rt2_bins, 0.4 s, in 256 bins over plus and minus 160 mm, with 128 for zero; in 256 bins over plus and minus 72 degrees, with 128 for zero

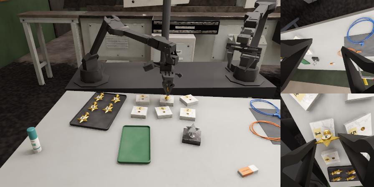R 367 -51 72, 0 -1 -100, 100 -8 0, 49. L 302 287 158, 30 -22 -93, 58 81 0, 66. Camera 1206 -180 526, -87 0 -49, 1 100 0

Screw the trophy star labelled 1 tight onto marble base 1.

0 128 128 128 128 128 87 1 128 128 128 128 128 128 0
